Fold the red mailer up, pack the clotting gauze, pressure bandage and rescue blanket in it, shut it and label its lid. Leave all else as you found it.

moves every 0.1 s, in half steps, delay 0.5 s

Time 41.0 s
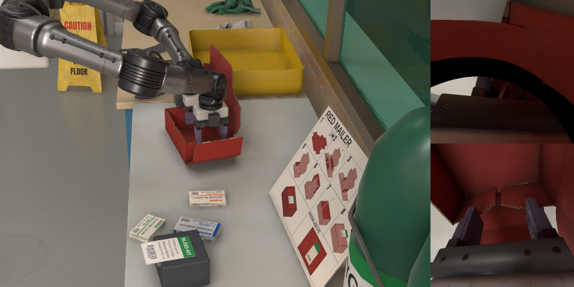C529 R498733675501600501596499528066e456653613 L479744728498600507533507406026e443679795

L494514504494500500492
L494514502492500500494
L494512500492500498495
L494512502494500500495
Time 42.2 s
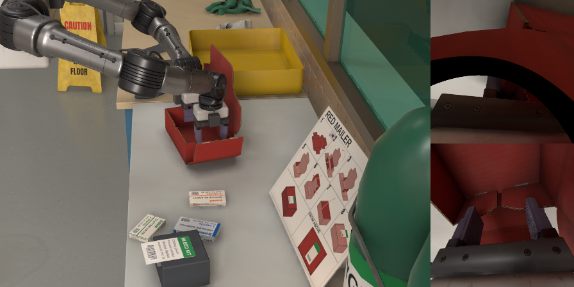C529 R498733675501600501596499528066e456653613 L479744729501600500533500406009e441681799

L494534504500500502510
L494536504500500500506
L494526502
L492530504
L492534504
L492536504
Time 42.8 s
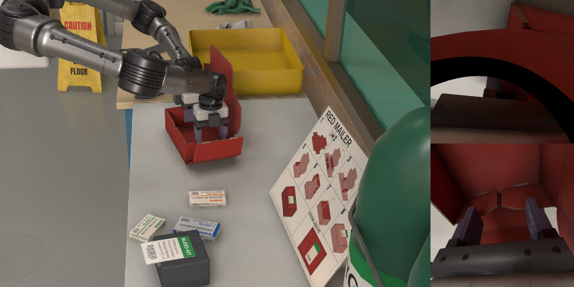C529 R498733675501600501596499528066e456653613 L479746729500600500533500406014e440682799

L492538504
hold
hold
hold
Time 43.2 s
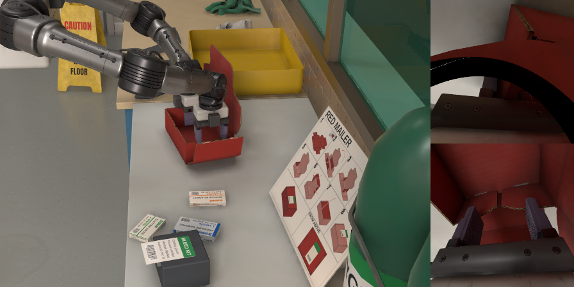C529 R498733675501600501596499528066e456653613 L479747729501600499533499406016e440682799

R492494496500514502500 L492526506504500502497
R495472490500528502480e499478490 L492516506504500502496
R497456484500538502500 L494512504
R501454482500538500500 L494508502500500502497
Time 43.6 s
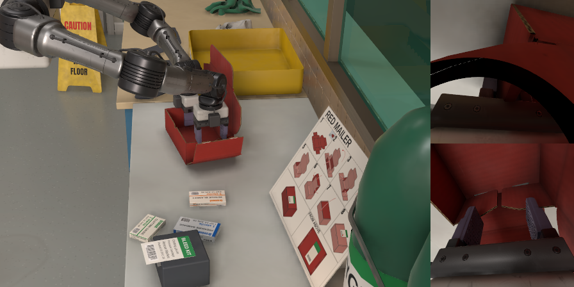C529 R498733675501600500596499528066e456653613 L479747728501600499533499406016e440682799

R499466476500538500500
R501472474500540500500
R501478472500540502500
R501480472500538502500
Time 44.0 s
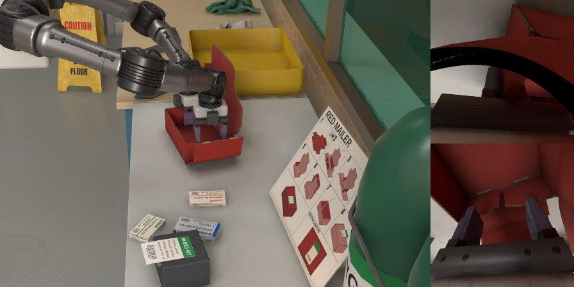C529 R498728674500600500599500512066e456649611 L479747729500600500533500406012e440682799

R503482472500538500500
R506484470500540500500
R506486470500540500500e489488481
R506490468500538500500e491488485 Le502498502
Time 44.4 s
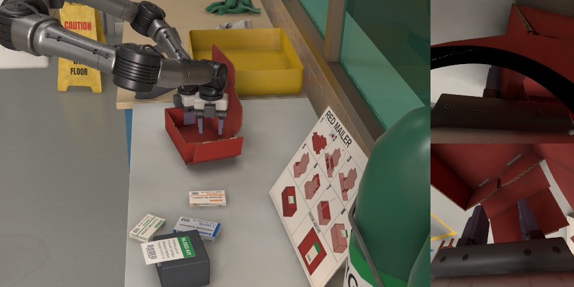C529 R498721668500600500599500484046e453646606 L479747729500600500533500406010e440682799

R508494468500538500500
R510498466500538500500
R512502465500540500500
R514504465500540500500
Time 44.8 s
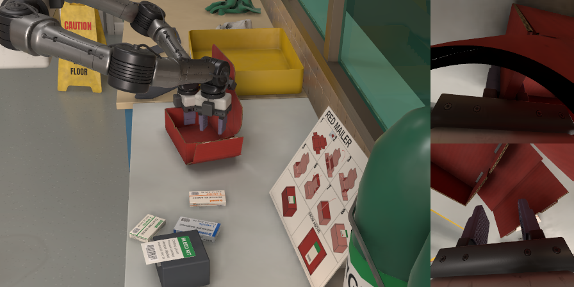C529 R500718662500600500590500457046e451644602 L479747729500600500533500406010e440682799

R514506465500538500500
R514506465500538502500
R514506465500538502500
R514506465500540500500
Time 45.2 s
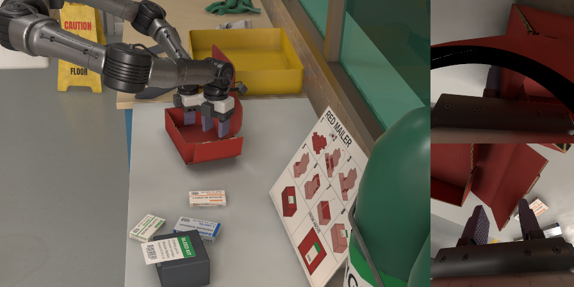C529 R502717655500600500575500434046e449644599 L479747729500600500533500406010e441681799

R512506463500540500500e496496494
R512506467500536500500e498496496
R509502478500522500500
hold
